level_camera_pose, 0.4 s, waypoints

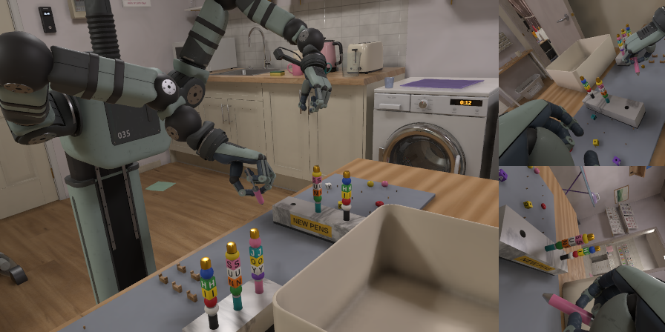R -3 288 672, 23 90 -38, 97 -25 0, 2, tips 15 27 90, 15 47 92, 5 37 56, -8 35 50. L 128 191 936, -32 94 -13, -39 -1 92, 12, tips 14 -22 91, 14 -57 91, 5 -37 62, -9 -34 56. Base. Camera 410, -3 32 95, 100 8 0
R499572418523590462597475500002t500500500i500500500m500500500r500500500 L532548484468594487461499592012t500500500i500500500m500500500r500500500 B500500500

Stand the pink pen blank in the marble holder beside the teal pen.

R513574435534566432593489535000t500502499i500497499r500501499 Lm500500499
